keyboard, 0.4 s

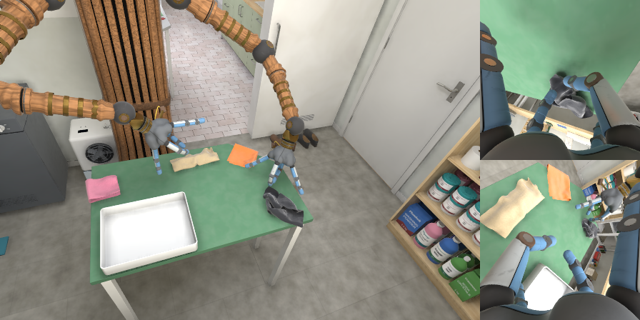R -165 798 848, 69 70 18, 42 -19 -89, 28, tips 0 -24 179, 144 0 160, 0 24 179, -146 0 158. L 246 964 837, -23 88 -41, 45 47 76, 26, tips 0 23 179, 143 0 160, 0 -23 179, -144 0 160. Base. Camera 1860, 7 70 71, 100 -9 0

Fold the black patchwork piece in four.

L> a4 f14 s8
